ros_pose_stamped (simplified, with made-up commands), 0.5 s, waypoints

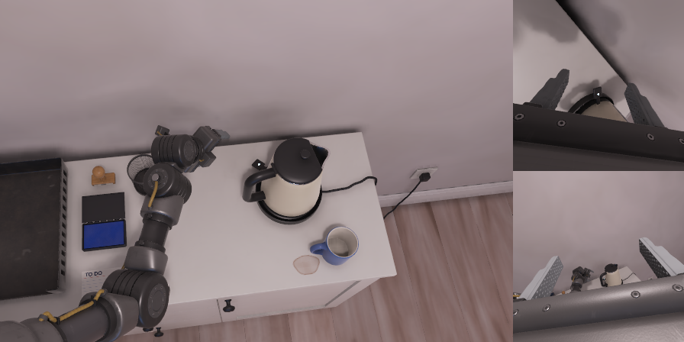R 405 69 1591, 31 95 -7, 95 -31 2, 110. L 413 768 924, 42 39 -82, 69 45 57, 80. Camera 402 237 2021, 9 38 -92, 99 -13 4
right_pose: {position: {x: 0.4046, y: 0.0689, z: 1.5905}, orientation: {x: -0.588, y: -0.435, z: -0.556, w: 0.394}}
right_gripper: {position: 0.1100}
left_pose: {position: {x: 0.4135, y: 0.7685, z: 0.9240}, orientation: {x: 0.442, y: 0.845, z: 0.283, w: 0.102}}
left_gripper: {position: 0.0803}

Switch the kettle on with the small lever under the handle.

finished: true
